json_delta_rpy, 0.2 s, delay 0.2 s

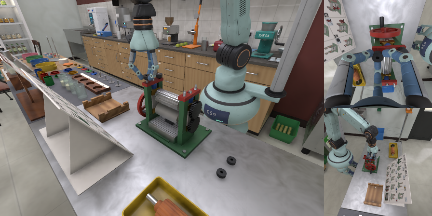R 403 -132 236, -1 0 -100, -84 54 1, 23, tips 0 -20 146, 17 10 146, -17 9 146. Base. Camera 751 278 424, -61 -59 -52, -69 72 -1

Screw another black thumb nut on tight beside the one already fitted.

{"arm": {"position": {"x": -0.1, "y": -0.1, "z": -3.8}, "grip": 0.05}}
